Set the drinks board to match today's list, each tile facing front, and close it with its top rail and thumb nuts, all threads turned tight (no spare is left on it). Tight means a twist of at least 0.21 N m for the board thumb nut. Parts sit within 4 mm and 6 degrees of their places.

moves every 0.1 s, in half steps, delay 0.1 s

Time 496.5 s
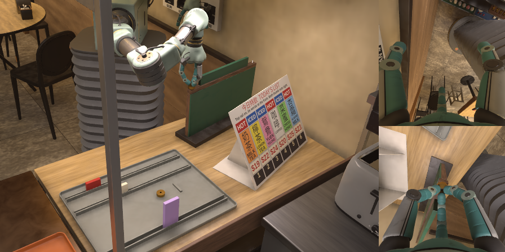C532 R506664606500600499435500576008t500488647i509508647m489506647e469626550 L506660745500600500490500401142t500582647i571459647m429459647e479572804

R498498502500334500500
R498498500500332500500
R498498500500332500500i500499500
R498498500500332500500
R498498502500332500500
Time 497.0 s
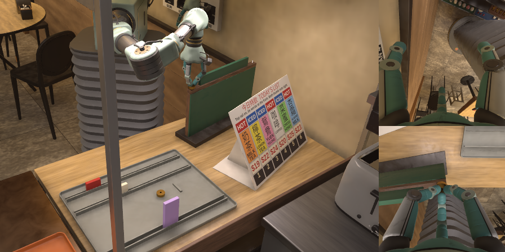C532 R506664606500600499403500477007t500489647i510506647m490506647e467621550 L506660745500600500490500401142t500582647i571459647m429459647e479572804

R498498502500332500500
R496496501500330500500
R498496500500330500500
R498498500500330500500
R498498500500332500500
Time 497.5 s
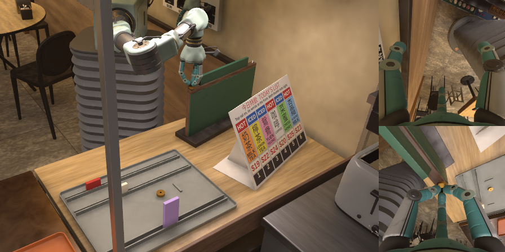C532 R506664606501600500477500403006t500489647i510506647m490506647e466617549 L506660745500600500490500401142t500582647i571459647m429459647e479572804

R498498500500332500500
R498498502500332500500
R498498502500332500500
R498496502500332500500
R498498502500340500500
